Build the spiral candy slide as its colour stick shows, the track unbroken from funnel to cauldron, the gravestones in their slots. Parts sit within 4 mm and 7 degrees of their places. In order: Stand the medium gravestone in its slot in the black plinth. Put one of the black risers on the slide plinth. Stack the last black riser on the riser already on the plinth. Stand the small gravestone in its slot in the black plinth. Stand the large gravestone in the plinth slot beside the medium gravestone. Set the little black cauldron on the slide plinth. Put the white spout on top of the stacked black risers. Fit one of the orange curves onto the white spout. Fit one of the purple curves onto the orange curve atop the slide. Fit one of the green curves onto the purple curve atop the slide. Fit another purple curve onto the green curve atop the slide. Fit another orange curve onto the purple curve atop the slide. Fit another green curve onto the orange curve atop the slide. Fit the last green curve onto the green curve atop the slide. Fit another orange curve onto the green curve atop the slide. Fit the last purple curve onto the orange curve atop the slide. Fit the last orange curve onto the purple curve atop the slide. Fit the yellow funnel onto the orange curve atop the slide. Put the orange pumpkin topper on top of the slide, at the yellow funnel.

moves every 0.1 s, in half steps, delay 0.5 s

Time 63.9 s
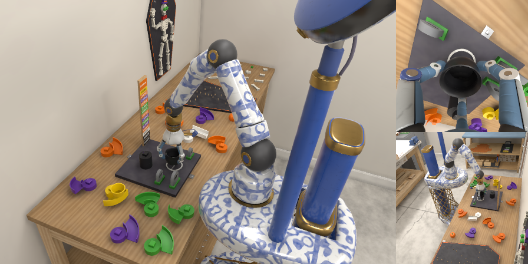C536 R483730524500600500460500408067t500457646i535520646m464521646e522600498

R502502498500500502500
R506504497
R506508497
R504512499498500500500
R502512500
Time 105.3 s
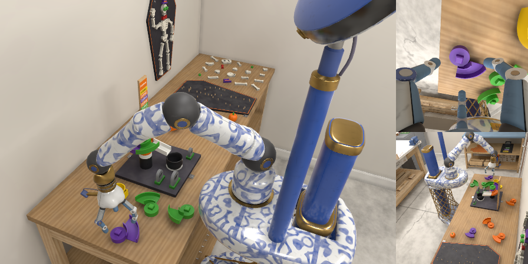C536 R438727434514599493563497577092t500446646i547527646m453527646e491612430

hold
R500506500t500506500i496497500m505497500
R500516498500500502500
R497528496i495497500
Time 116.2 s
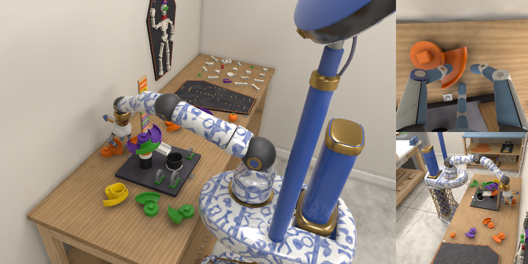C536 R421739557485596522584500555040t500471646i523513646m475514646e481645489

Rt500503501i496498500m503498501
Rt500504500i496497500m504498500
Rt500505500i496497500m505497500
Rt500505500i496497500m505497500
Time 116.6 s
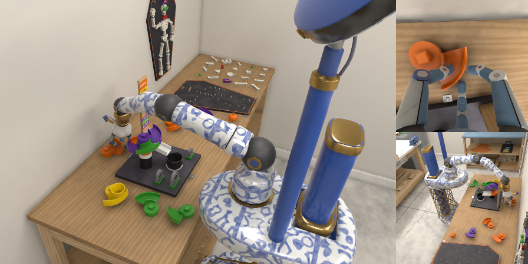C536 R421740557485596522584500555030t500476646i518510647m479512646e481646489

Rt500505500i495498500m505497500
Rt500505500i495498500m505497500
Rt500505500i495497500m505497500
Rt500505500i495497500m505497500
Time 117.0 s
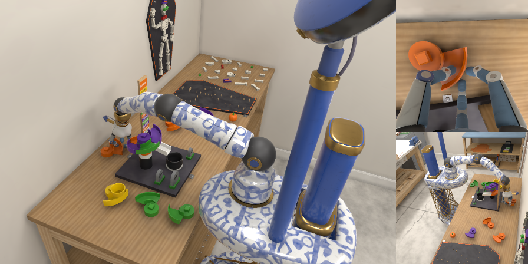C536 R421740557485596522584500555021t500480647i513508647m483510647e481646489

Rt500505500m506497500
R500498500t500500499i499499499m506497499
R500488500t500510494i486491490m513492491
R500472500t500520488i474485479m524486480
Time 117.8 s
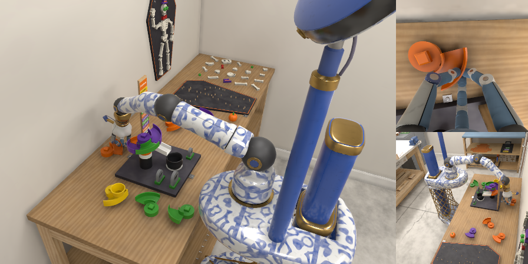C536 R421740557485596522584500555003t500488647i507504648m493505648e481646489

R506404454500462498500i470482471e525420469
R509410452498454500500
R518418454498450500500
R525424459500448498500
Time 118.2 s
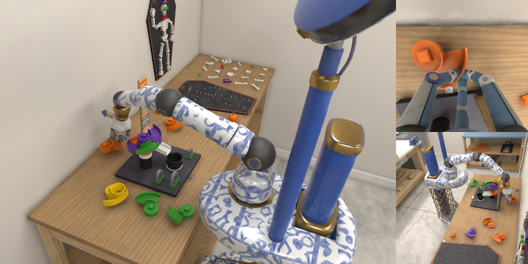C536 R420727555484596522580500559000t500490646i504503646m497504645e483633485

R530428466500444498500
R536436475498442498500
R542444484498440498500
R548450493498442498500
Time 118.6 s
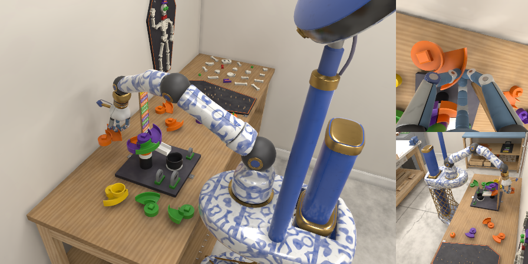C536 R422707545478596516559500581000t500490646i504503646m497504645e491616480

R553458503498444498500t500525484
R557466512498444498500
R554480519498452500500
R544496520498462500500
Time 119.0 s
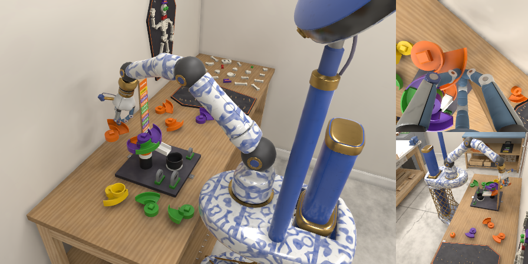C536 R429692538474596506520499598000t500490646i504502646m497504645e502604480

R529506515498476498500
R516512509500488498500
R507514505
R502512502
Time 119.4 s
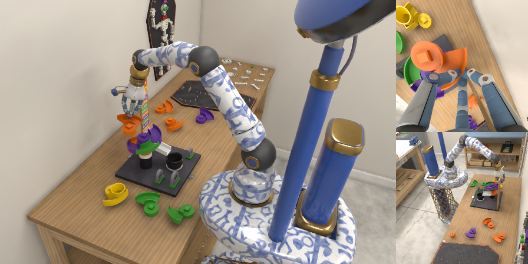C536 R440683538474597495479499598000t500490646i504502646m497504645e511599485

hold
hold
R500500500
hold
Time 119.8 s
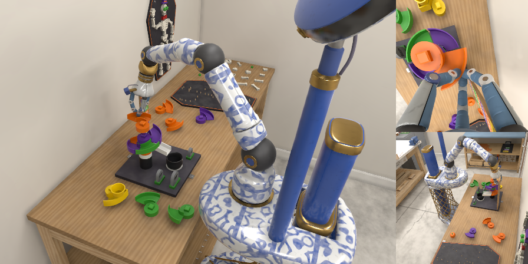C536 R446685541476597491463500593000t500490646i504502646m497504645e512600488

hold
hold
R500504500498500498500
R498508502495500497500
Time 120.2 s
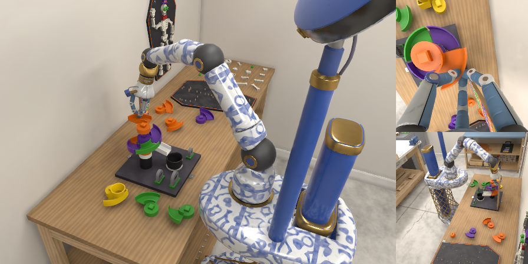C536 R446686541476597491463500593000t500490646i504502646m497504645e512600488

R498512502493498497500
R498514500493498495500
R498514500495500495500
R498514500
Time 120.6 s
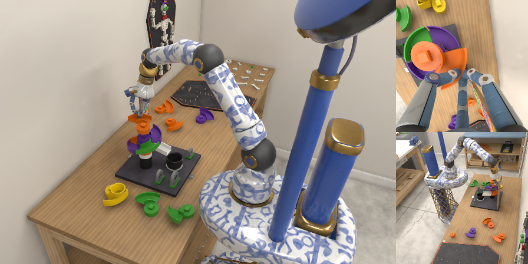C536 R446686541476597491464500593000t500490646i504502646m497504645e511600488

R500514500498500500500
R500514502
R500514502
R500514500
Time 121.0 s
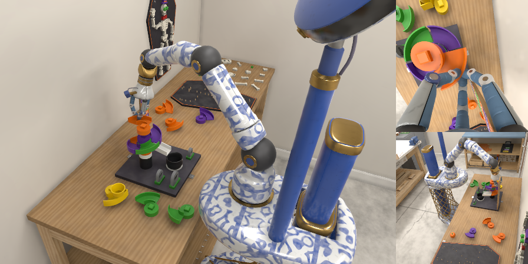C536 R446689541479597486463505593000t500490646i504502646m497504645e509604491

R500514500t500524484
R500512500
R500508500
R500506500
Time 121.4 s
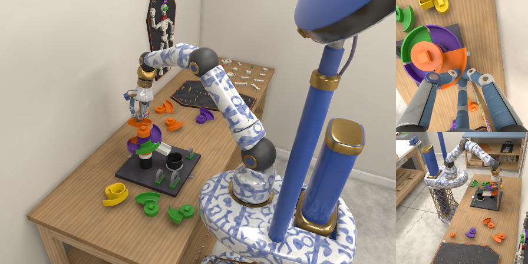C536 R446693541480597486463506593000t500490646i504502646m497504645e509605492

hold
hold
hold
Rt500513493i483490488m515490489
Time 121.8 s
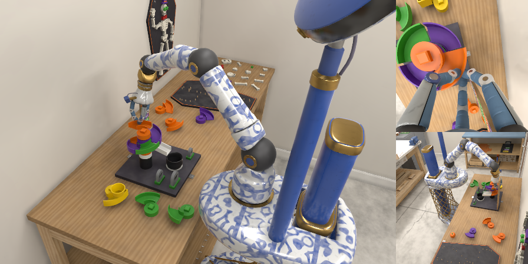C536 R446695541480597486463506593000t500490646i504502646m497504645e508606492

Rt500501500i499500500m501500500
Rt500499500i501500500m499500500
Rt500499499i501500499m499500499
Rt500498499i501500499m499500499
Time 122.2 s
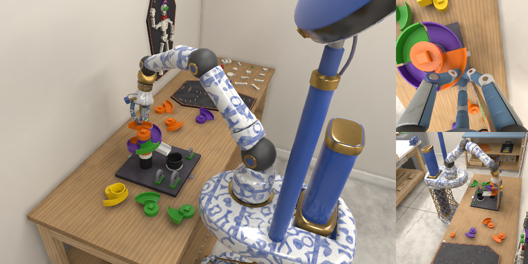C536 R446696541480597486463506593000t500490646i504502646m497504645e508606492

Rt500498499i502500499m498501499
R500498500t500491500i509505499m491504500
R500496500t500486501i514508500m486507501
R500488500t500482501i517510501m482509502
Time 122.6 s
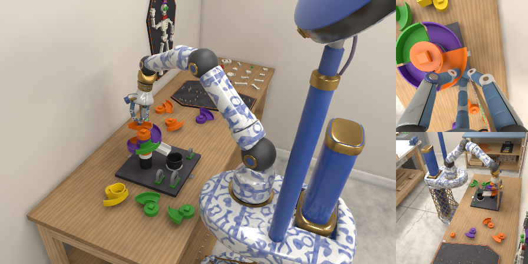C536 R446696541480597486463506593001t500488646i506504647m495505646e508606492

R500474500t500482501i518510501m482510502
R500458500t500482500i517510500m482510500
R503452491502498498500t500483500i517510500m483509500
R511460461505492495500t500483500i516510500m483509500
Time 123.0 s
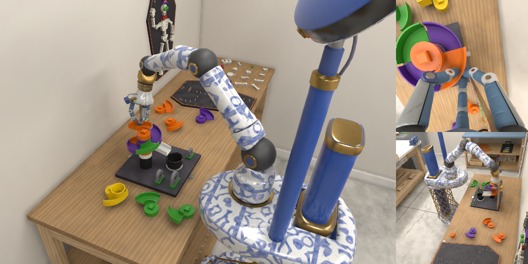C536 R446696541480597485463506593012t500482646i511506646m490507645e508606492

R519476425509486494500t500488500i513508500m487507500
R525488402513484492500t500494500
R527496391512482490500
R527504389512480488500m498501500
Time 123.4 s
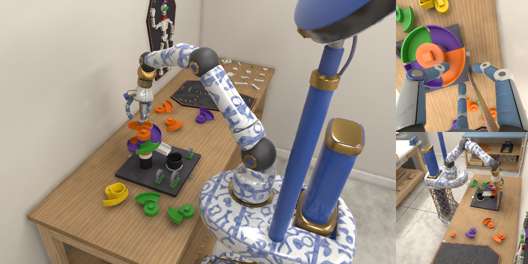C536 R446689541480597486463506593060t500459647i532518647m469519647e510603490

R526510387512480488500
R526518387512480488500
R527526391512480488500
R526534396510482488500
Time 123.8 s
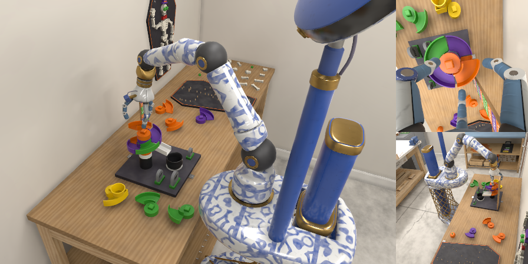C536 R450684524486599492454501589091t500446647i546527647m454527647e516592476

R526542400510482488500
R524552406508484488500
R521562413508486488500
R519574423506486491500
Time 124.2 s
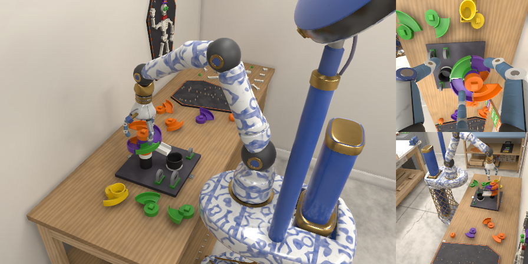C536 R456688499495600500441497580093t500445647i547527647m453527647e523586463

R515582436505488493500
R510584455503492493500
R509584470501494496500
R505570483
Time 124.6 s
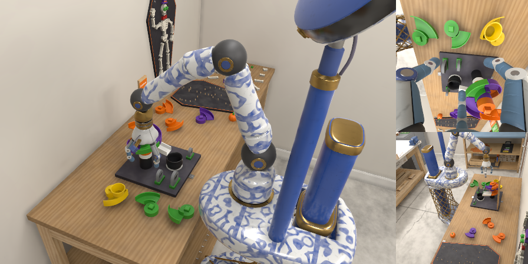C536 R461698478503600508431496572093t500445647i547527647m453527647e521586456

R503556491500498500500
R502538498
R500522500
R500510500
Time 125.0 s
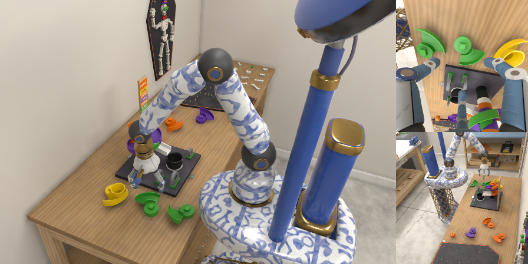C536 R464716465508599512425498566093t500445647i547527647m453527647e509592451

hold
hold
hold
R498508498t500505500i496497500m504498500
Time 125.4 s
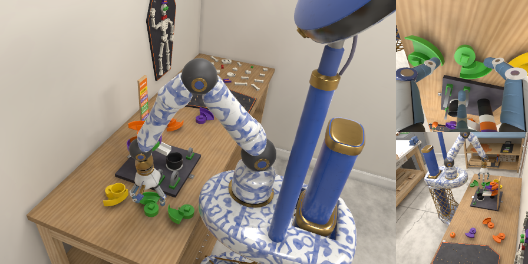C536 R465728463508599512424498565093t500445647i547527647m453527647e503597450

R495518497
R495528497502500502500i496498500m504498500
R498538498t500504500i496498500m504497500
R498542498t500504500i496498500m504497500
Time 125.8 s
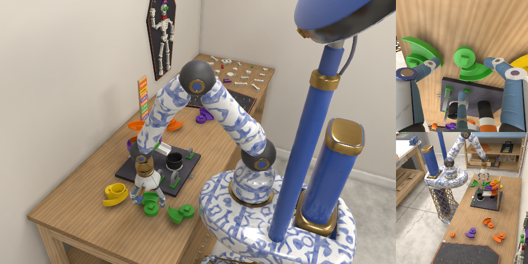C536 R465728463508599512424498565093t500445647i547527647m453527647e502597450

R498540500t500505500i496498500m504497500
R500530500t500505500i496498500m504498500
R500520500t500505500i496498500m504498500
R500510500t500505500i496497500m505498500
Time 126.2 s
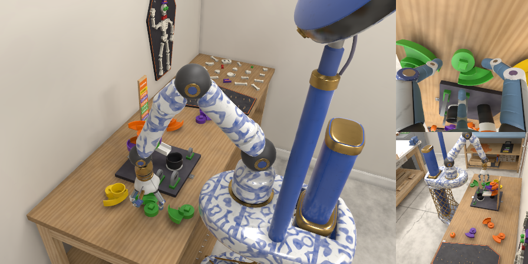C536 R464733463508599513424497565084t500450647i543525647m457525647e499599449

Rt500505500i496497500m505497500
Rt500506500i496497500m505497500
Rt500506500i495498500m505497500
R500500500t500506500i495498500m505497500
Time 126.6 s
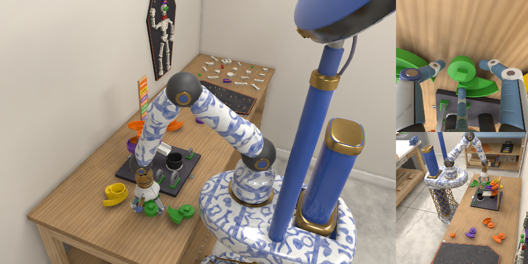C536 R463742462508599513424497565071t500457647i538522647m462522647e493606448

Rt500503500i495498500m501499500
Rt500502499i499499499m502499499
Rt500512496i486492495m515491495
R500498500t500523491i474484488m528483487
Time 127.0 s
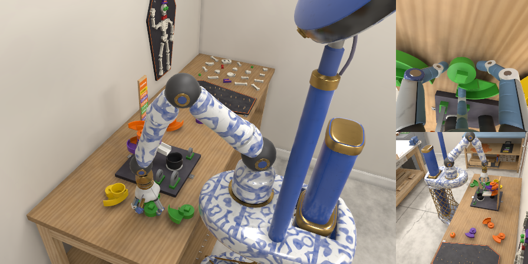C536 R464742462507599513424497565061t500463647i534519647m467519647e493606448

R500488500t500530487i465480481m536479480
R500474500500498500500i466480482m534479481
R492456499500490500500
R480440500500478500500t500528488
R467428500500462500500
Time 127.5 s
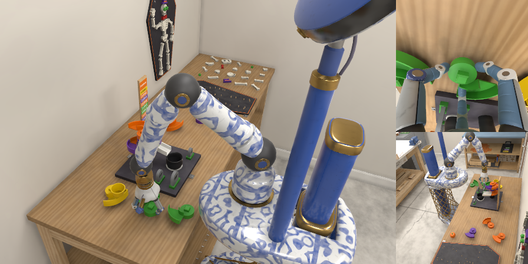C536 R463742462507599513424497565053t500466646i531518646m470518646e493606448

R459422497500450500500
R453424498500444500500
R451426497500440500500
R451430497500442500500
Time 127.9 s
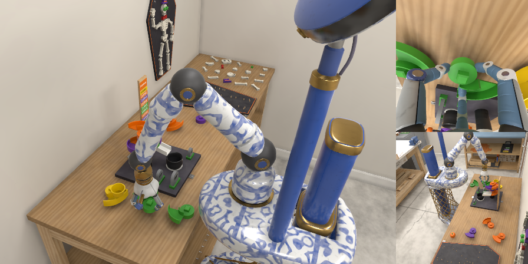C536 R461733462506599514419497558052t500467646i530518646m471518646e498600449

R449430499500442500500
R449432499500440500500
R451434497500440500500
R449434497500440500500
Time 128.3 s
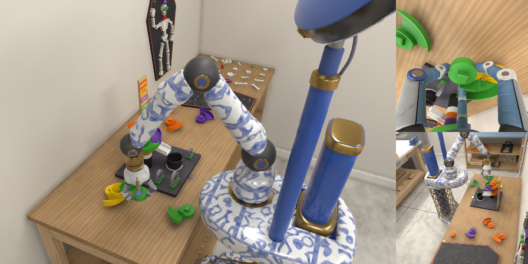C536 R451716462500599515402497520052t500467646i530518646m471518646e507594453

R449436497500440500500
R453442498500444500500
R457448498500448500500
R465456498498458500500
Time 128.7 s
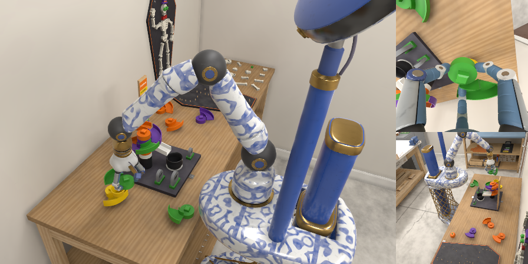C536 R440701461493599514403497475052t500467646i530518646m471518646e511591456

R473466499498468500500
R482478499500478500500
R488488500500486500500
R494494501
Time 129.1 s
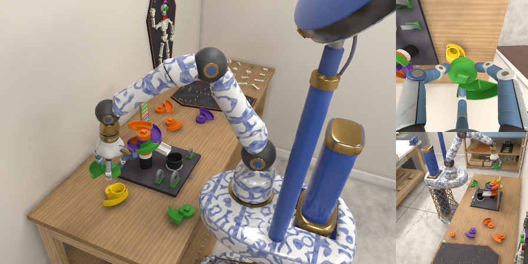C536 R429687461488599510423497437052t500467646i530518646m471518646e510592460

hold
hold
hold
B500495500
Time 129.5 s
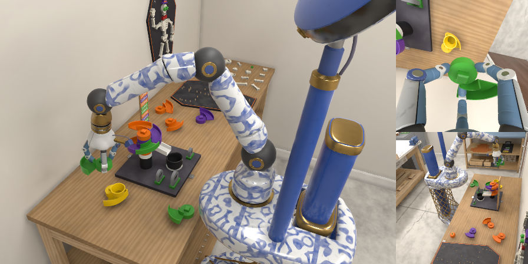C536 R425682461487599507435497424052t500467646i530518646m471518646e510592461

B500486500
B500476500
B500467500
B500459500
B499453500
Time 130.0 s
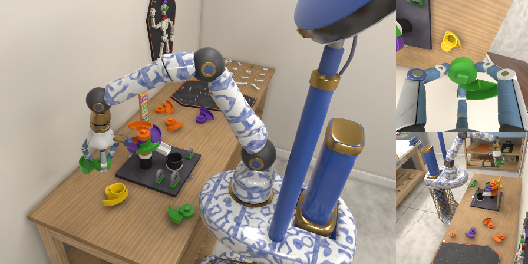C536 R425682461487599507436497423052t500467646i530518646m471518646e510593462

B499448500
B500446500
B500445500
B500445500
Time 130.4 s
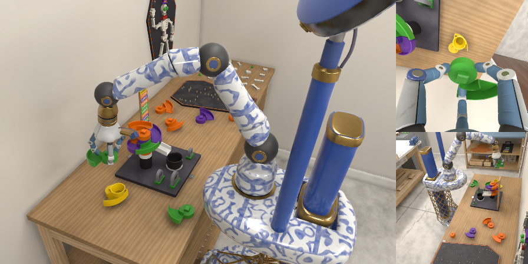C536 R430682474487599507436497423052t500467646i530518646m471518646e515593475

B499447500
B499452500
Ri467479482m532478482 B500458500
B500465500
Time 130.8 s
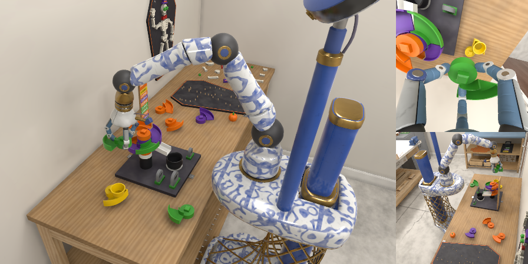C536 R440682496487599507436497423052t500467646i530518646m471518646e525593497

B500474500
B500483500
B500492500
hold
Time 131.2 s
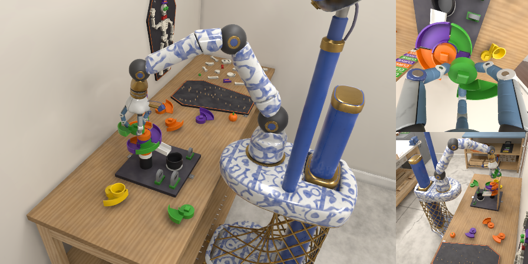C536 R449682516487599507436497423052t500467646i530518646m470518646e533593517

hold
hold
hold
hold
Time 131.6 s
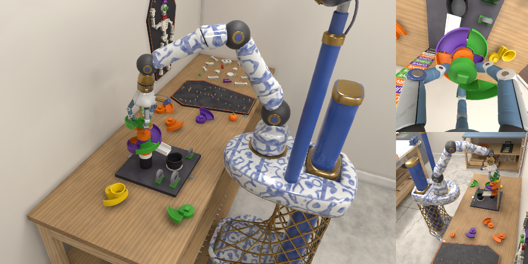C536 R452682524487599507436497423052t500467646i530518646m470517646e537593524

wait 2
R500504500
R498512500
R498516500500498498500
R498516500
R498516500
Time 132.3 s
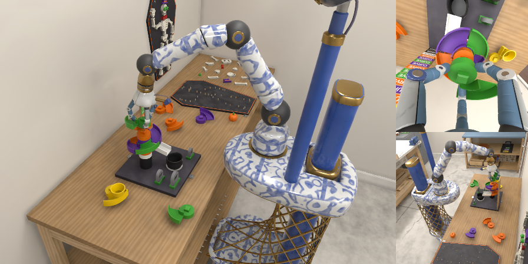C536 R452682523487599507436497423052t500467646i530518646m470517646e537593524

R498518500500500498500
R500516500
R500514500
R500514500
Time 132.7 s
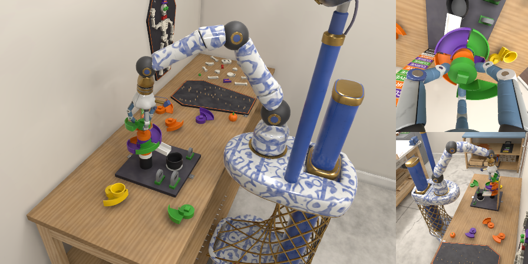C536 R451685523488599507437498423052t500467646i530518646m470517646e535594525

R500514500
R500514500
R500512500
R500508500
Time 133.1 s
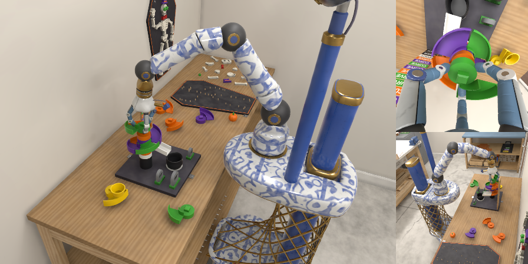C536 R451689523489599507437498423052t500467646i530518646m470517646e533595525

hold
R502502502
hold
R500500500
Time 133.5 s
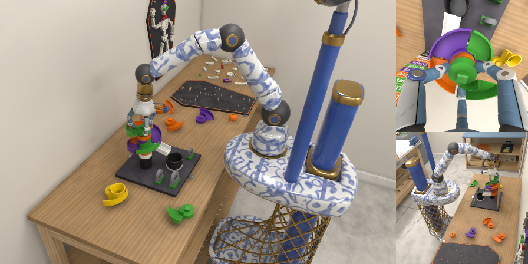C536 R451692523489599507437498423052t500467646i530518646m470517646e532596525

hold
Rt500522492i475483488m526484488
Rt500508498i491494497m509494497
Rt500499500i500501500m500500501
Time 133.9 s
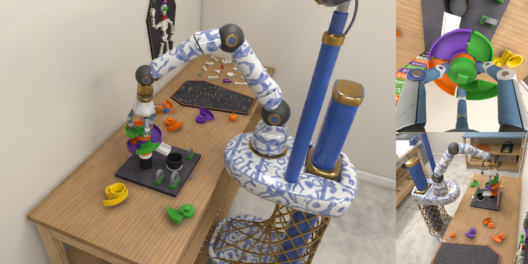C536 R451693523489599507437498423052t500467646i530518646m470517646e532596525

R502500500t500499500i501501500m499500500
Rt500499500i501501500m499501500
Rt500498500i501501500m499501500
Rt500494500i505502500m496502500
Rt500488500i510505500m489506500
R500498500t500484500i514507500m486508500
R500486500t500487500
R500472500
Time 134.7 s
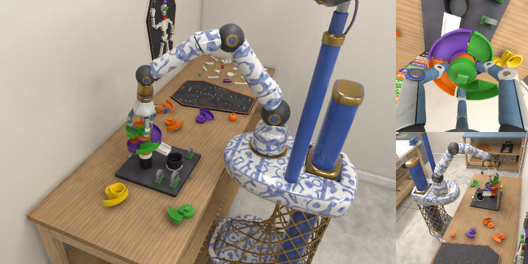C536 R451693523489599507437498423058t500464646i532520646m468519646e532596525

R505460495
R510452486
R528460462500498500500
R546474439
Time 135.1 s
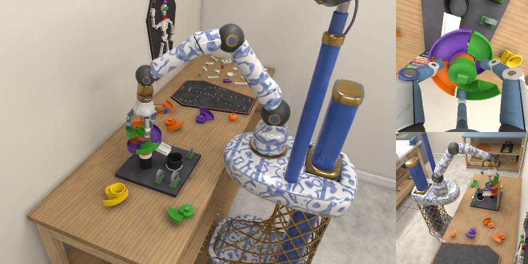C536 R451692523489599507437498423087t500448647i545526646m455526647e532596525

R561494420502498500500
R569512408502498498500
R570528404
R570538406500498498500
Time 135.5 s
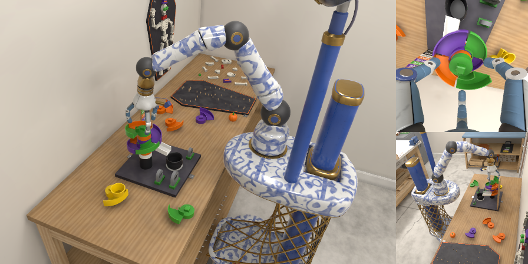C536 R454683519488599506437498422092t500446647i547527646m453527646e537592523

R569546408
R567554411500498498500
R566562415
R560568418500498498500
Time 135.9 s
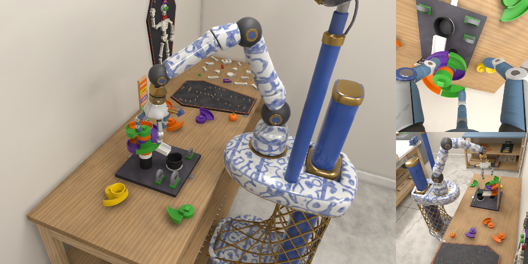C536 R468685500489599507438499422092t500446647i547527646m453527646e546587515

R555576425
R551582432498498498500
R541584446
R530582462500498500500
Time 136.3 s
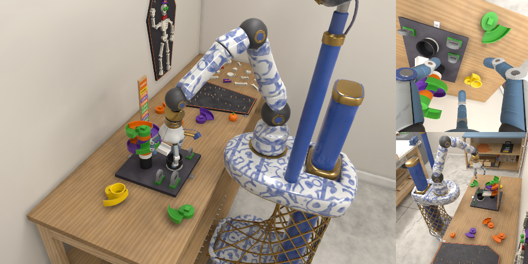C536 R483697479489599508439499421092t500446647i547527646m453527646e547587508

R518570476
R510554488
R504536497
R500522500
